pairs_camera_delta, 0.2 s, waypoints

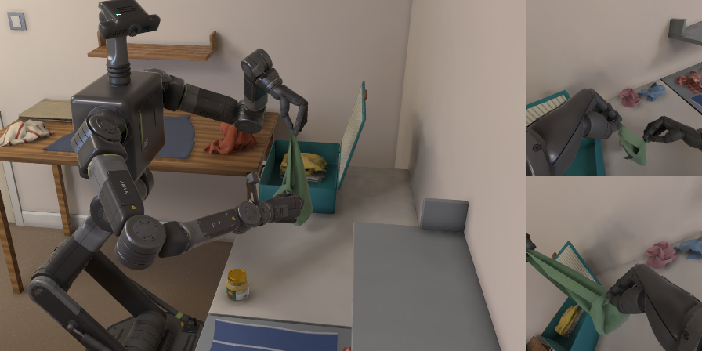R 79 58 1639, 15 -23 96, 99 6 -14, 0, tips 14 46 123, 22 50 125, 4 53 127, -12 47 122, -28 49 110. L 89 -128 1621, 4 100 9, -99 2 14, 0, tips 15 -42 124, 21 -52 126, 3 -45 124, -13 -47 122, -28 -49 109. Base. Camera 951, 0 -90 -44

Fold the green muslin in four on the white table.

R: position x=+0 y=+1 z=+4 rotation rx=+0.7 ry=+0.0 rz=+0.2 thumb thumb_x=+7 thumb_y=+36 thumb_z=-23 index index_x=-4 index_y=-23 index_z=-12 middle middle_x=+1 middle_y=-14 middle_z=-8 ring ring_x=+0 ring_y=+0 ring_z=+0 little little_x=+0 little_y=+0 little_z=+0 | L: position x=+0 y=-1 z=+0 rotation rx=+0.0 ry=+0.0 rz=+0.1 grip=+1 thumb thumb_x=+7 thumb_y=-40 thumb_z=-24 index index_x=-3 index_y=+26 index_z=-12 middle middle_x=+3 middle_y=+10 middle_z=-5 ring ring_x=+0 ring_y=+0 ring_z=+0 little little_x=+0 little_y=+0 little_z=+0 | base forward=+0 left=+0 turn_left=+0.0
